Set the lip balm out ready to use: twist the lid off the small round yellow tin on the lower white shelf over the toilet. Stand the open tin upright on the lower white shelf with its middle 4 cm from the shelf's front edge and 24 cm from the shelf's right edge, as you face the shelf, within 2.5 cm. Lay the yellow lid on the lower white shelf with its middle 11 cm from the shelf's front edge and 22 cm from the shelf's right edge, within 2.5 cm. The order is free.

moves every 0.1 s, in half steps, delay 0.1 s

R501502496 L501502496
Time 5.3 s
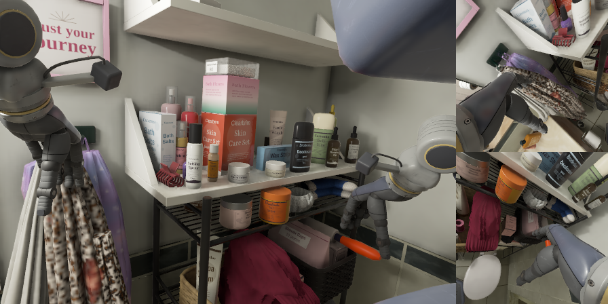C511 R573561381500600500482500598096t515488623i521606624m504606625r487607622l472604602e646546342 L441536352500600500518500402096t515512623i521394624m504394625r487393622l472396602e412540284

Lm500502500
Li498500500m500519499r500511501l500502501
Li496500500m500544485r500542494l502524507
Li495500500m502554462r502563467l506554496
Lm502540457r503550448l507560468
Li498500500m502517470l505537455
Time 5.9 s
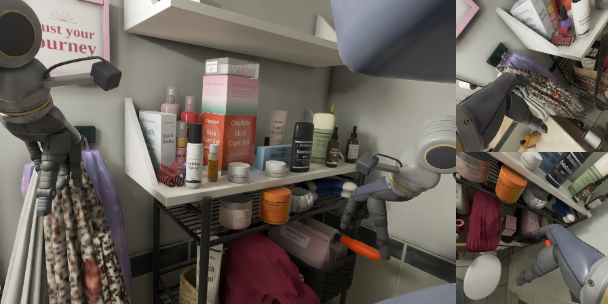C511 R573561381500600500482500598096t515488623i521606624m504606625r487607622l472604602e646546342 L441536352500600500518500402080t515512623i517394624m504440608r488439612l474425609e411540283

Ll501510466
Lm500501494l500500486
Lm500500495r500499495l500499494
Rm500498500
Ri498500500m500481499r500489501l500498501 Lr500500498
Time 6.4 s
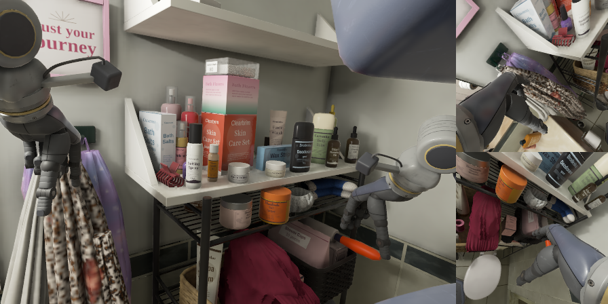C511 R573561381500600500482500598096t515488623i521606624m504606625r487607622l472604602e646546342 L441536352500600500518500402072t515512623i515395624m506457576r490461569l478462562e411540283

Ri496500500m500456485r500458494l502476507 Lr500500499
Ri495500500m502445462r502437467l506446496
Rm502460457r503451448l507440468
Ri498500500m502484470l505463455
Rm501496488l501490465
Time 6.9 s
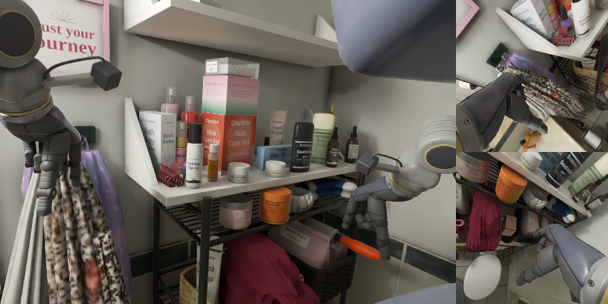C511 R573561381500600500482500598073t515488623i516604624m505547590r489543590l477549597e646546342 L441536352500600500518500402072t515512623i515394624m506457574r490460566l479461560e411540283

Rm500499494l500500486
R500500498t500501500i500499500m500500495r500500495l500501494 Lt500499500i500501500
R498496502502496498500t500509501i500491501 L509500496502502498500t500491502i500508502e502494492
R493490507505492497500t500514501i500488501e489504514 L524498490503502496500t500488501i500512501e500492488
R483476515507484495500t500515501i500485501e479502524 L547498481503504493500t500485501i500515501e499496494
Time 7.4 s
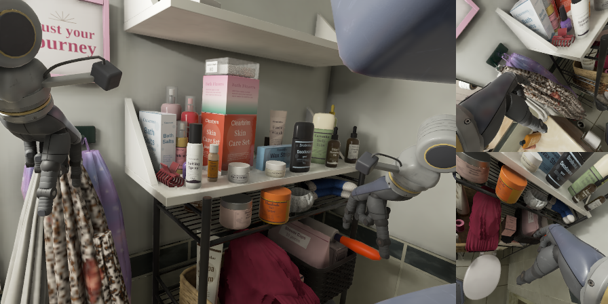C511 R572561381501600500481500598067t515491624i515602625m506544574r490540567l479539560e646546343 L442536352501600500517500402068t515509624i515397625m506457574r490460566l479461560e412540283

R500502498500500500500t500513500i500486500 L500502498500500500500t500489500i500512500
Rt500513500i500487500 Lt500489500i500512500
Rt500513500i500488500 Lt500488500i500511500
Rt500504500i500497500r500500499 L501500496t500497500i500502500
Rt500504500i500497500m500500497r500500497l500500498 Lt500496500i500503500m500500498r500499498l500500498
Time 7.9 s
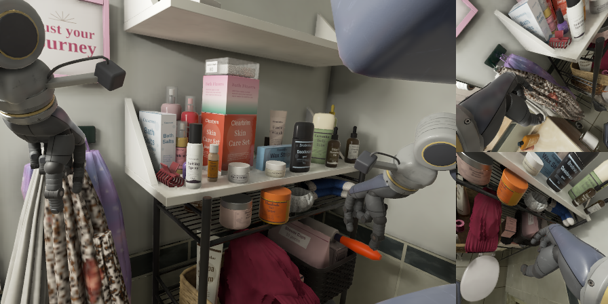C511 R572560382501600501479499598033t515513624i515579625m506544574r490540566l479539560e645546344 L443536351502600500517500401037t515489625i515419625m506457574r490460566l479461560e412540282

Rt500504500i500496500l501500497 Lt500496500i500504500m500500497r500500497l501500497
Rt501515498i501486498m500500497r500500497 Lt501485498i501515498m500500497r500500497
Rt500502500i500498500m500500503r500500502l500500502 Lt500498500i500502500m500500502r500500502l500500501
Rm500500502r500500502l500500502 Lt499501500i499497500r500500502
R498496500502498498500i499506501m500500502e495504507 L509500496l500500502e499496494
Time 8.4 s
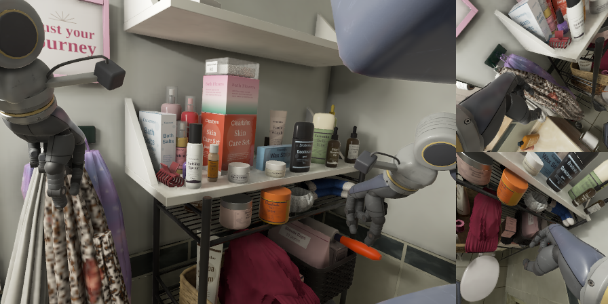C511 R572560382501600501479499598017t516524624i516569624m506544572r490540563l479539558e645546344 L443536351502600500517500401021t516478624i516429625m506457572r490460564l479461558e412540282

R495490503502494498500m500500501r500500501l500500501e489506514 L518500493503502496500t500502500r500500501e502492490
R501502496500500500500 L500502498500500500500
hold
hold
L501500496
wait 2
E488500
E463501
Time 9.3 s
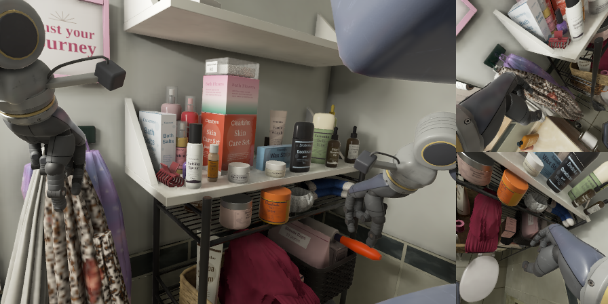C511 R572560382502600502479499598025t515519624i515575625m506544574r490540566l479539560e645546344 L444536351502600500517500401028t515483624i515423625m506457574r490460566l479461560e412540282

E430502
E398502
E374503
E361503
E361503
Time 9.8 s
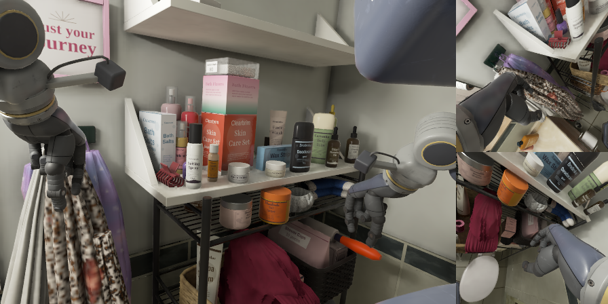C511 R571560382502600502479499598025t515519624i515575625m506544574r490540566l479539560e645546344 L444536351502600500517500401028t515483624i515423625m506457574r490460566l479461560e412540282

E373503
E397502
E430502
hold
hold
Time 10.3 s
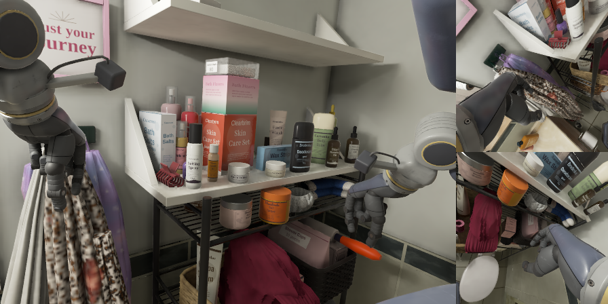C511 R572560382502600502479499598025t515519624i515575625m506544574r490540566l479539560e645546344 L444536351502600500517500401028t515483624i515423625m506457574r490460566l479461560e412540282

hold
hold
hold
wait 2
R501494498e495502506
R501484498e490504513
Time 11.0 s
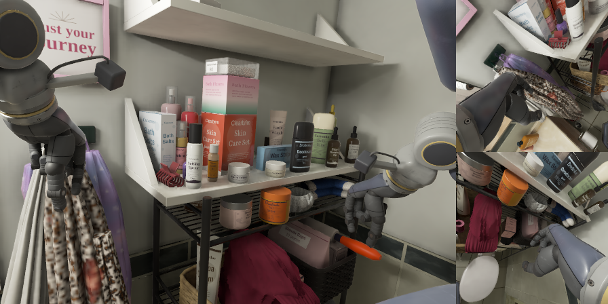C511 R572560382502600502479499598025t515519624i515575625m506544574r490540566l479539560e645546344 L444536351502600500517500401028t515483624i515423625m506457574r490460566l479461560e412540282

R500474497e484506520
R500468497e477504525
R501460498e475498526
R502456497e472494526
R501460496e473488522
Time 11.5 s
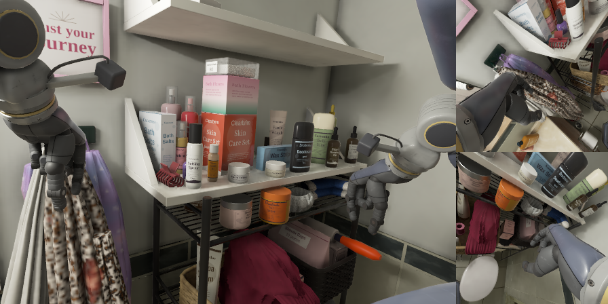C511 R572552382501600502479499598025t515519624i515575625m506544574r490540566l479539560e640547350 L444536351502600500517500401028t515483624i515423625m506457574r490460566l479461560e412540282

R500474497e486490512
hold
hold
hold
hold
hold
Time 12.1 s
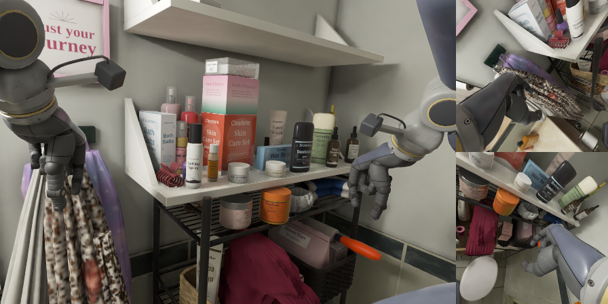C511 R572546382502600502479499598025t515519624i515575625m506544574r490540566l479539560e636545352 L444536351502600500517500401028t515483624i515423625m506457574r490460566l479461560e412539282

R502502494
hold
hold
hold
R496498502501496498500
R489492507505490497500e487500510
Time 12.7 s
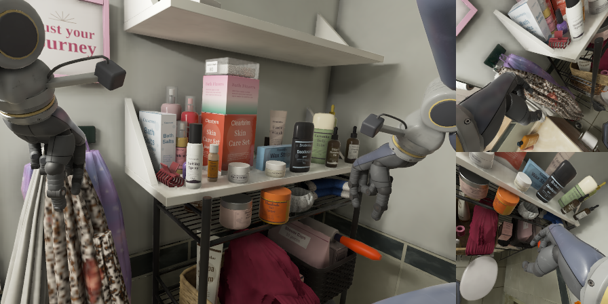C511 R572546382502600502479499598025t515519624i515575625m506544574r490540566l479539560e636545352 L444536351502600500517500401028t515483624i515423625m506457574r490460566l479461560e412539282

R482482516509482495500e480498515
R473474525512474491500e470496522
R468470531514468488500
R463466534517464488500
R461462536518462486500
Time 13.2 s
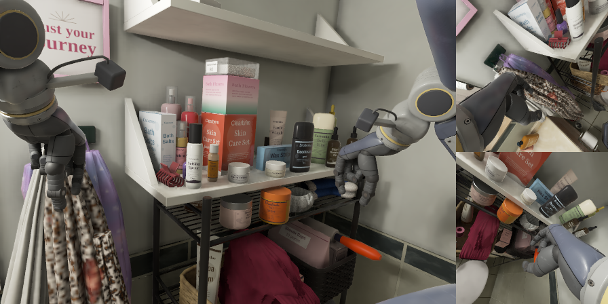C511 R566540388507599511460493591025t515519624i515575625m506544574r490540566l479539560e630544357 L444536351502600500517500401028t515483624i515423625m506457574r490460566l479461560e412540282

R461462536518462486500
R463462537519462489500e465492518
R463462537519462489500
R463464537520462488500
R463464537520462488500
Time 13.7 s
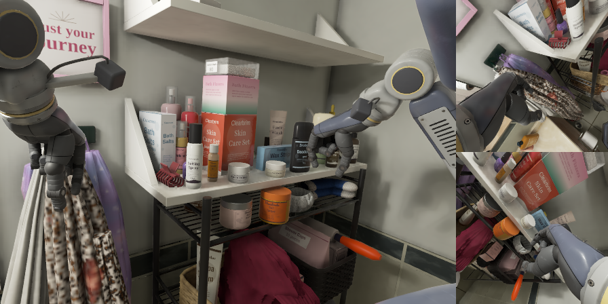C511 R556529400511595530429486569025t515519624i515575625m506544574r490540566l479539560e622540361 L444536351502600500517500401028t515483624i515423625m506457574r490460566l479461560e412540282

R463462537519462489500
R463462537519462489500
R466462537520462488500
R467464535518462486500
R470468532516466490500
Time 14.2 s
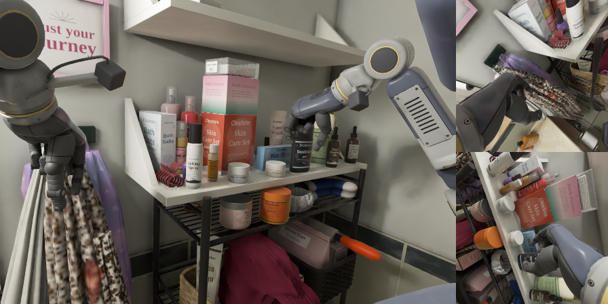C511 R545519411508587549408487538025t515519624i515575625m506544574r490540566l479539560e612536364 L444536351502600500517500401028t515483624i515423625m506457574r490460566l479461560e412540282

R473472527515472491500
R478476521513476493500
R484482518509480495500e468496505
R489488511507486498500e468504508
R492494507505492497500e475504506
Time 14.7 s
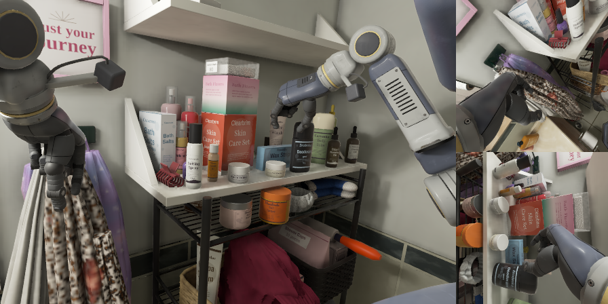C511 R538511420501580560401492512025t515519624i515575625m506544574r490540566l479539560e603532365 L444536351502600500517500401028t515483624i515423625m506457574r490460566l479461560e412540282

R499496502
hold
hold
hold
E502500
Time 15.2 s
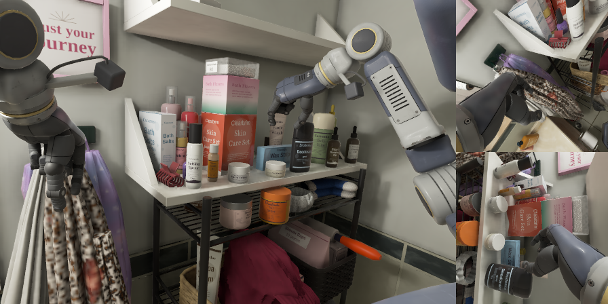C511 R537510421500579562401493508025t515519624i515575625m506544574r490540566l479539560e600532366 L444536351502600500517500401028t515483624i515423625m506457574r490460566l479461560e412540282

E516499
R501502498 E543499
E576498
E607498
E629497
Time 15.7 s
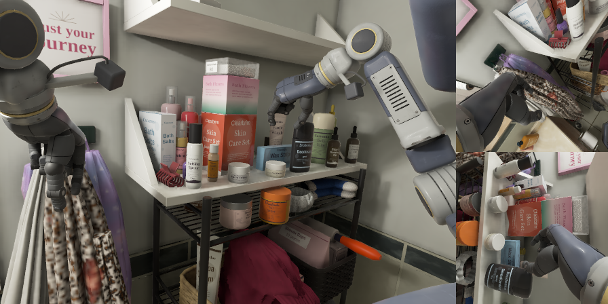C511 R536510421500579562401493508025t515519624i515575625m506544574r490540566l479539560e600532366 L444536351502600500517500401028t515483624i515423625m506457574r490460566l479461560e412540282

E640497
E638497
E624497
E598498
E563498
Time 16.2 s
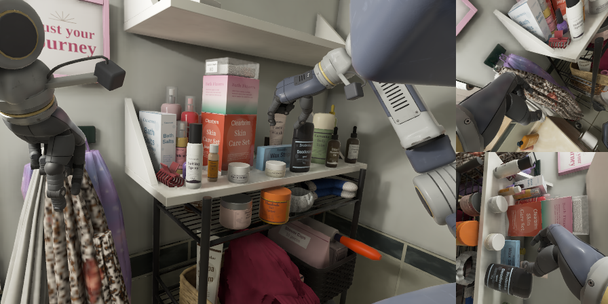C511 R536510421500579562401493508025t515519624i515575625m506544574r490540566l479539560e600532366 L444536351502600500517500401028t515483624i515423625m506457574r490460566l479461560e412540282

hold
hold
hold
hold
hold
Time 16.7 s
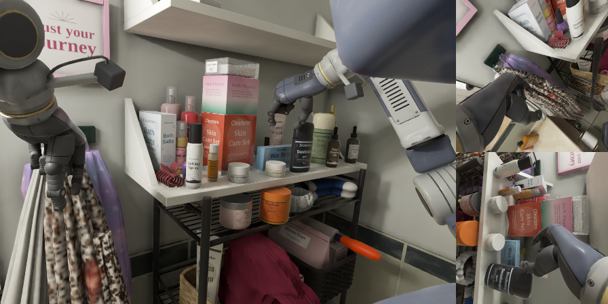C511 R536510421500579562401493508025t515519624i515575625m506544574r490540566l479539560e600532366 L444536351502600500517500401028t515483624i515423625m506457574r490460566l479461560e412540282

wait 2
E510501
E534501
E567502
E600502
E624503
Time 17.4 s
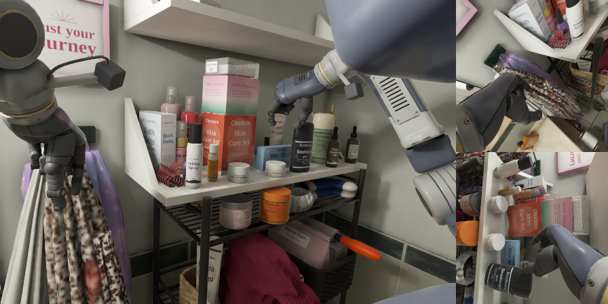C511 R536510421500579562401493508025t515519624i515575625m506544574r490540566l479539560e600532366 L444536351502600500517500401028t515483624i515423625m506457574r490460566l479461560e412540282

E635503
E632503
E616503
E589502
E554502
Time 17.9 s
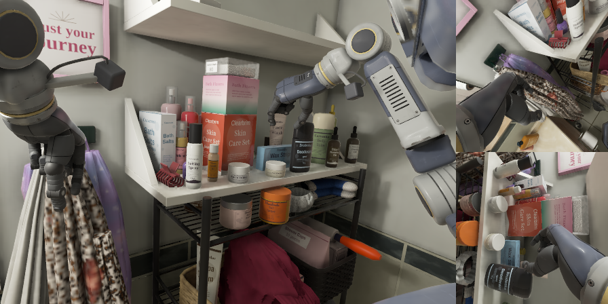C511 R536510421500579562401493508025t515519624i515575625m506544574r490540566l479539560e600532366 L444536351502600500517500401028t515483624i515423625m506457574r490460566l479461560e412540282

hold
hold
hold
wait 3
E498499
E483499
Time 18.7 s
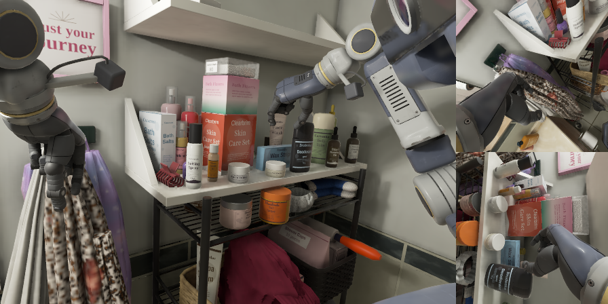C511 R536510421500579562401493508025t515519624i515575625m506544574r490540566l479539560e600532366 L444536351502600500517500401028t515483624i515423625m506457574r490460566l479461560e412540282

E456497
E423495
E393493
E371491
E362491
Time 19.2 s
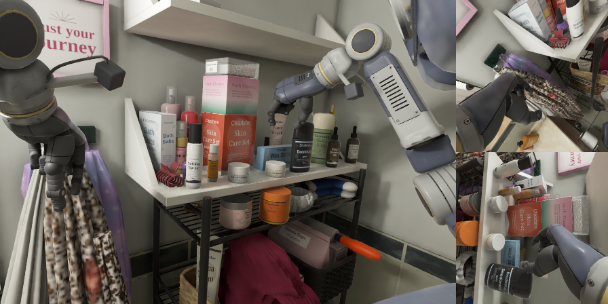C511 R536510421500579562401493508025t515519624i515575625m506544574r490540566l479539560e600532366 L444536351502600500517500401028t515483624i515423625m506457574r490460566l479461560e412540282

E366491
E383492
E412494
E447496
hold
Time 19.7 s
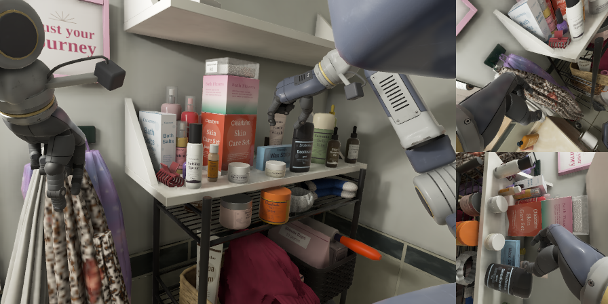C511 R536510421500579562401493508025t515519624i515575625m506544574r490540566l479539560e600532366 L444536351502600500517500401028t515483624i515423625m506457574r490460566l479461560e412540282

hold
hold
hold
hold
hold
R499498506499498504500 L513500496502500498500
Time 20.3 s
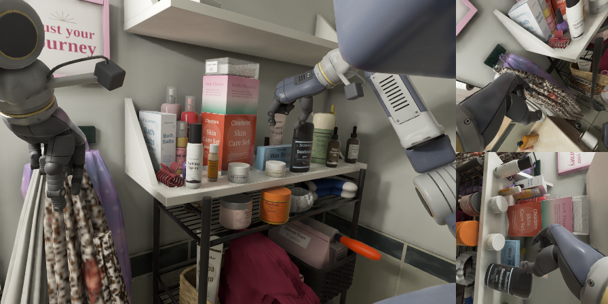C511 R536510421500579562401493508025t515519624i515575625m506544574r490540566l479539560e600532366 L444536351502600500517500401028t515483624i515423625m506457574r490460566l479461560e412540282

R496496516501496506500 L525500494505500497500
R494494527501494508500 L544498490507502493500e501494492
R490494539501492510500 L561496487508504489500e501498506
R503500496500500500500 L502500498500500500500
L503502496
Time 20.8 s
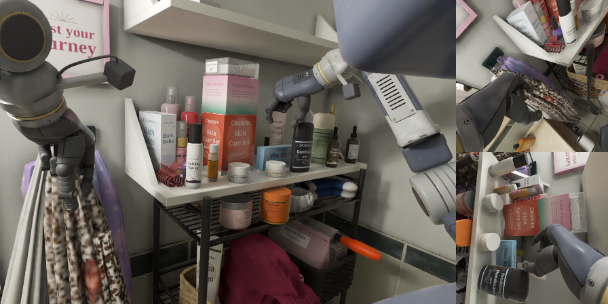C511 R535509424495578562401490505025t515519624i515575625m506544574r490540566l479539560e598532366 L448536351505600503517502401028t515483624i515423625m506457574r490460566l479461560e412540282

hold
hold
hold
L507508493501500496500e497506490
L516518486501502492500e497508477
L525530479502502488500e496512457
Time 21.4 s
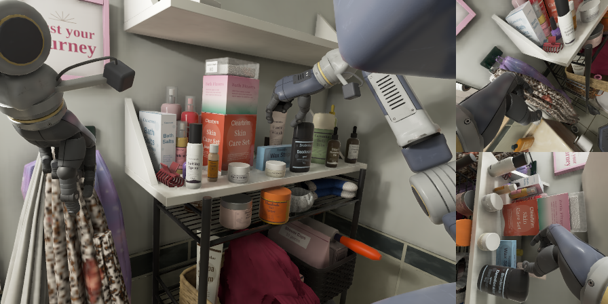C511 R535509425495579562401490505025t515519624i515575625m506544574r490540566l479539560e598532366 L449537350507600503516502401028t515483624i515423625m506457574r490460566l479461560e411540281

L534542473503504482500e496522443
L547554468503506476500e494546455
L563556471504506472500e493564479
L582538490504506470500e497542510
L598514510504506472500
